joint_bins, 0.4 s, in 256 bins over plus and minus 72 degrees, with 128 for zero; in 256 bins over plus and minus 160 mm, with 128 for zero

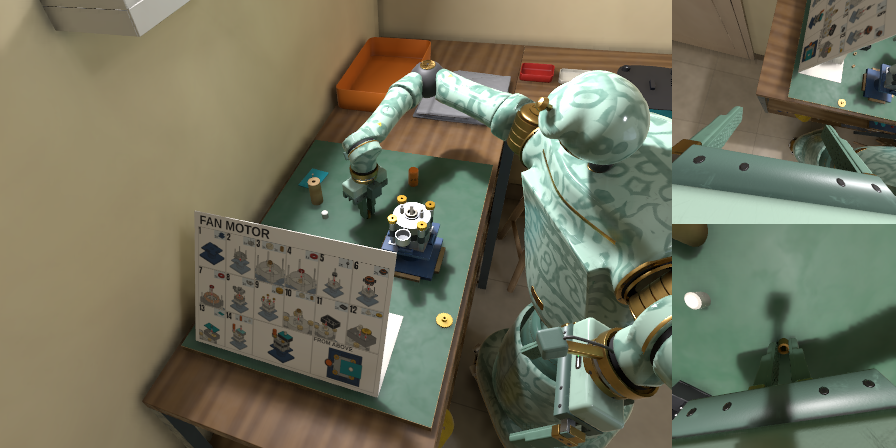R joints 114 62 -103 111 -119 101 77, 495 -308 860, 0 0 -100, -86 -50 0, 15. L joints 140 83 -74 122 -108 124 -26, 401 340 1135, 43 -26 -86, -50 -87 1, 110. Torso joints 201. Base. Camera 617 565 1728, -3 -70 -72, -98 15 -11

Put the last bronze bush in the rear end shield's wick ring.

130 128 128 128 128 130 127 23 128 128 128 128 128 128 128 255 128 128 128 128
